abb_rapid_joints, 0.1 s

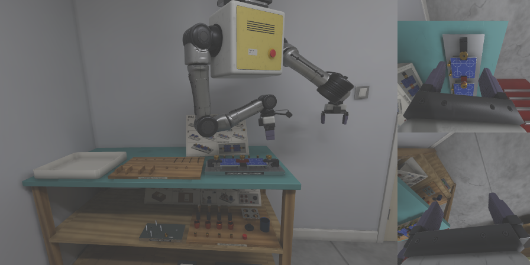R joints -54 0 72 113 51 -90 -11, -119 -560 1037, 1 0 -100, -76 -65 -1, 94. L joints 3 0 -106 113 5 -105 -26, -53 -113 1006, -7 -11 -99, -71 70 -3, 70. Torso joints 759. Base. Camera -714 638 1228, 87 -45 -20, -47 -88 -4
T_ROB_R: MoveAbsJ [-53.9,0.0,72.2,113.2,50.7,-90.3,-11.5], vmax, fine, tool0;
T_ROB_R: g_MoveTo 94.0;
T_ROB_L: MoveAbsJ [3.2,-0.1,-106.4,113.2,5.3,-105.4,-26.2], vmax, fine, tool0;
T_ROB_L: g_MoveTo 69.6;
Set_torso [759.0];
Set_base [0.0,0.0,0.0];

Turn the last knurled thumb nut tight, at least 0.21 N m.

T_ROB_L: MoveAbsJ [3.1,0.1,-105.4,117.8,6.5,-106.1,-26.4], vmax, fine, tool0;
Set_base [0.1,0.0,0.0];
